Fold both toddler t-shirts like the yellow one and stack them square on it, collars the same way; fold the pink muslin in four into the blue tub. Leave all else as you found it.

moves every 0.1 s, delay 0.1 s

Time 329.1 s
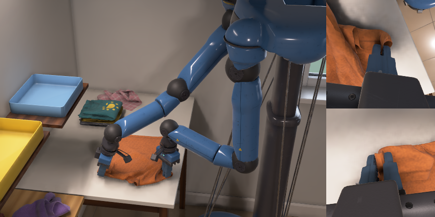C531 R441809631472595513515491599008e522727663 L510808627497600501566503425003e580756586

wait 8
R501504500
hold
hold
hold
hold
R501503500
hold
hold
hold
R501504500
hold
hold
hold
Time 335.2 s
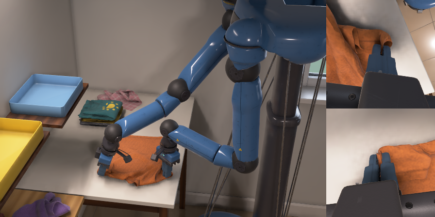C531 R441809631471595512515491599007e522727664 L510808627496600501566503425003e580756586

R500495502499500501500 L504494502500499500500
R499493502499500502500 L505492503500499501500
R499491502499500503500 L506492503500498501500
R499491502499500503500 L506492503
R499494502 L505493502500499500500
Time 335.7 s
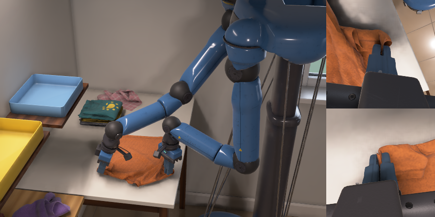C531 R441805632469594511515493599006e525731666 L512804628495600500568503427003e581756585

R499496501499500501500 L503496501
L501498501
R500499500
hold
hold
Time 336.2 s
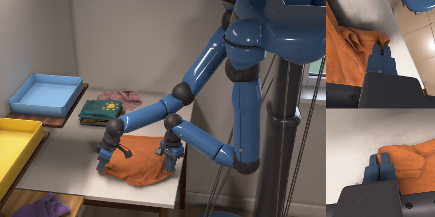C531 R441803632467594510515495599006e527733667 L513802629495600500569503428003e581756584

hold
hold
R498496501499500501500 L503497500500499501500
R496493503499501502500 L507493500501498501500
R495490505498502502500 L511490501501498501500
R494488506497502503500 L512488501500498501500
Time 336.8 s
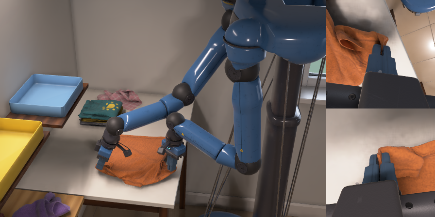C531 R439801633466593509516496599006e527734668 L515800629494600501570505429003e583755583

R493488506497502504500 L512489501500498501500
R493489506497502503500 L511491501501497501500
R494491505498502503500 L510492500
R494492504499502503500 L510493500500498500500
R494493505499502502500 L510494500500498500500
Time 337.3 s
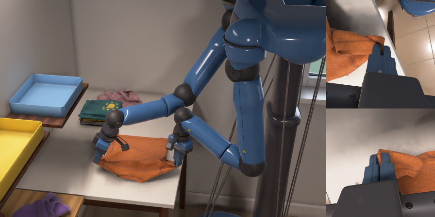C531 R436796636461592506520502598006e529736671 L522795629492600501573507432003e586754579

R494493505499502502500 L509495500500498501500
R495494504500502502500 L509496500500498501500
R496495503500502502500 L508496500501498500500
R496496502500501502500 L506497500
R497498502500501502500 L505499500500499500500
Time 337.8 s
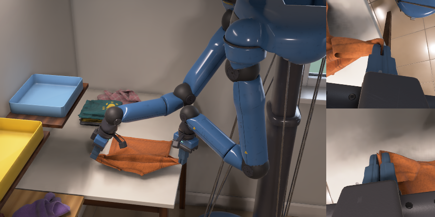C531 R433792638457590507523504597006e528736672 L527792629491600502576508435003e588753575

hold
hold
hold
hold
hold
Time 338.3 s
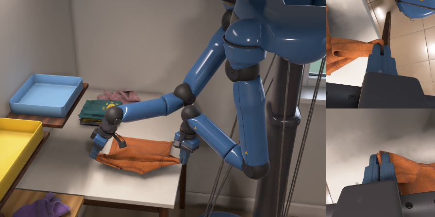C531 R433792639457590507524504597006e529736672 L527792629491600502576508436003e588753574

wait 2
R499503498499500501500 L500503498500500499500
R499507495 L499506495
R499510493498500502500 L498509492500500498500
R498511491497499503500 L497512490
R499512491498499503500 L497512490499501498500
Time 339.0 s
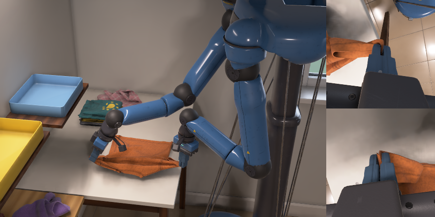C531 R432796636455589505524507597006e529736672 L526796627493600502576506436003e590753575

R499511492498500504500 L498511491499501498500
R498511492498500504500 L497511492500500498500
R499511492498500503500 L497511492500500498500
R499510491498500503490 L498510491499500498500
R499509492498500503500 L498509491499500498500
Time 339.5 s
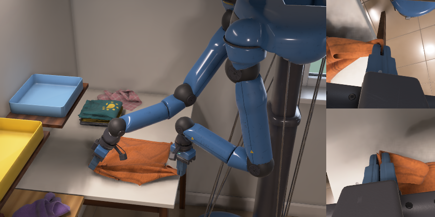C531 R431803631449586501523513597006e529736670 L524803621497600501576502435003e592753577

R499509493498500503500 L498509492500500498500
R499509493498500503500 L498508493500500498500
R499506494499500503500 L499507494
R499504496499500502500 L499505496
R500503498 L500502498
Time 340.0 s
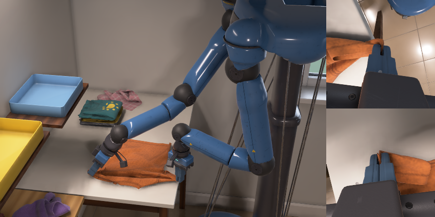C531 R431806628445584499522516596005e529735668 L523807618500600501576500435003e593753579

L500500499
hold
L500500500500500499500
hold
hold
R499500500500500500510
